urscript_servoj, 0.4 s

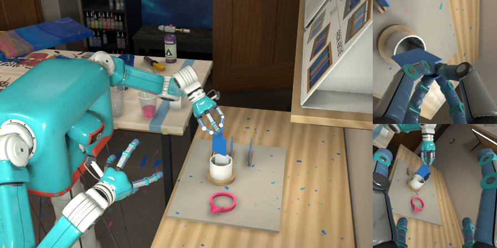R joints 20 38 18 121 115 -76 59, 383 -230 1176, 19 98 -7, 98 -19 -5, 126, tips 0 -73 123, 72 0 123, 0 72 123, -72 0 123. L joints 41 44 -22 123 -133 91 77, 506 201 1042, 61 -27 -75, 77 44 47, 3, tips 0 8 122, 7 0 123, 0 -9 122, -8 0 122. Torso joints 472. Base. Camera 809 -1134 1907, -25 81 -52, 96 28 -2
servoj([0.3542, 0.6670, 0.3101, 2.1061, 2.0140, -1.3343, 1.0352]) # right
rq_move(0) # right
set_thumb([0.000, -0.073, 0.123]) # right
set_index([0.072, 0.000, 0.123]) # right
set_middle([0.000, 0.072, 0.123]) # right
set_ring([-0.072, 0.000, 0.123]) # right
servoj([0.7240, 0.7618, -0.3904, 2.1463, -2.3182, 1.5817, 1.3394]) # left
rq_move(249) # left
set_thumb([0.000, 0.008, 0.122]) # left
set_index([0.007, 0.000, 0.123]) # left
set_middle([0.000, -0.009, 0.122]) # left
set_ring([-0.008, 0.000, 0.122]) # left
set_torso([0.472])
set_base([0.000, 0.000, 0.0000])

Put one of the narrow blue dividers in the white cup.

servoj([0.3532, 0.6661, 0.3099, 2.1071, 2.0138, -1.3342, 1.0350]) # right
servoj([0.9331, 0.6406, -0.6556, 2.0856, -2.5799, 1.8069, 1.8462]) # left
rq_move(255) # left
set_thumb([0.000, -0.003, 0.115]) # left
set_index([-0.012, 0.000, 0.109]) # left
set_middle([0.000, 0.009, 0.111]) # left
set_ring([0.009, 0.000, 0.111]) # left
set_base([0.000, 0.000, -0.0007])
